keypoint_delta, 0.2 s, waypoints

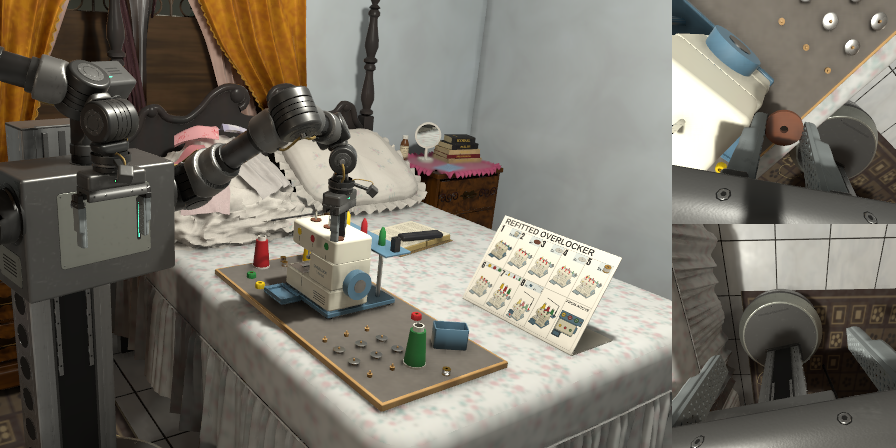R -379 410 1137, 0 100 0, -69 0 -72, 110. L 42 562 1660, 0 100 -1, -43 -1 -90, 32. Base. Camera 1529, 2 30 95, 100 -7 0

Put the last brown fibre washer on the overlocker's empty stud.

R500500500 L508469546514500530487500473
